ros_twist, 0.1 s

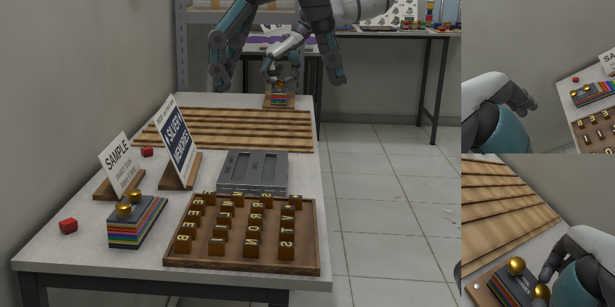R 637 -528 65, 2 0 -100, 92 39 2, 12, tips 24 35 133, 26 80 135, 9 54 93. L 580 469 292, 0 0 -100, -98 -20 0, 119, tips 22 14 152, 30 -130 154, 6 -130 154. Base. Camera 545 1114 415, 14 -93 -34, -99 -15 0

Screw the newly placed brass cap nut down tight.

right_twist: {linear: {x: 0.004, y: -0.001, z: 0.001}, angular: {x: -0.02, y: -0.01, z: 0.82}}
right_gripper: {position: 0.007}
right_thumb: {thumb_x: 0.001, thumb_y: -0.019, thumb_z: 0.001}
right_index: {index_x: 0.000, index_y: -0.020, index_z: 0.000}
right_middle: {middle_x: 0.000, middle_y: 0.000, middle_z: 0.000}
left_twist: {linear: {x: 0.000, y: 0.000, z: 0.000}, angular: {x: 0.00, y: 0.00, z: 0.00}}
left_gripper: {position: 0.119}
left_thumb: {thumb_x: 0.000, thumb_y: 0.000, thumb_z: 0.000}
left_index: {index_x: 0.000, index_y: 0.000, index_z: 0.000}
left_middle: {middle_x: 0.000, middle_y: 0.000, middle_z: 0.000}
cmd_vel: {linear: {x: 0.000, y: 0.000}, angular: {z: 0.00}}
